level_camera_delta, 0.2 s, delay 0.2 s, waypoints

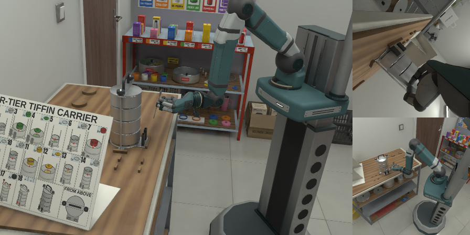R -39 576 1288, -96 -7 26, -26 0 -97, 0, tips 17 35 106, 19 54 108, 6 44 64. Base. Camera 1620, 3 45 90, 100 -6 0

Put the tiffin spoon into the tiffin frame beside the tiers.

R516502433502487503500t501502499i501497498m500500500 B500500500
